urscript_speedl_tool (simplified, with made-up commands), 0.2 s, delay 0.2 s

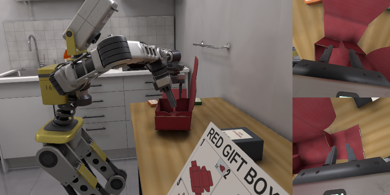R 101 289 961, 35 93 -5, -14 0 -99, 29. L 134 332 1235, 0 100 -1, 99 0 -13, 53. Base. Camera 428, -1 26 97, 100 4 0

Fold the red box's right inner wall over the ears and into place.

right: speedl(in_tool([-0.054, 0.186, 0.038, -0.03, -0.24, -0.02]), a=5)
right: rq_move(204)
left: speedl(in_tool([0.000, 0.000, 0.000, 0.00, 0.00, 0.00]), a=5)
left: rq_move(133)
set_base([0.000, 0.000, 0.00])
